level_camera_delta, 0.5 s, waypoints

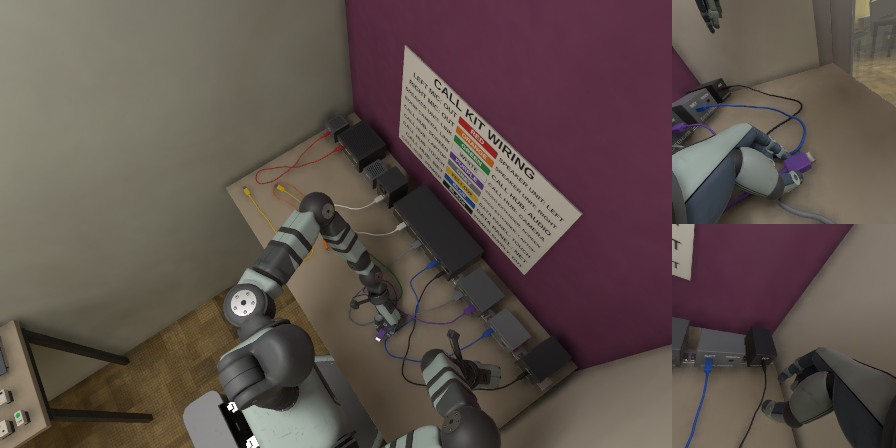R 265 1204 136, 6 97 22, 98 -1 -21, 17, tips 12 19 104, 13 60 105, 6 37 63, -8 34 56. L 20 1399 270, -26 87 -42, -85 0 52, 7, tips 12 -25 104, 13 -52 105, 6 -37 55, -9 -34 50. Base. Camera 1411, -8 91 42, 100 9 0

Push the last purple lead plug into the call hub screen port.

R500500500500500500499t500500500m500500500r500500500 L500490501500499500493t504475489i505525489m500500498r500499498 B500500500
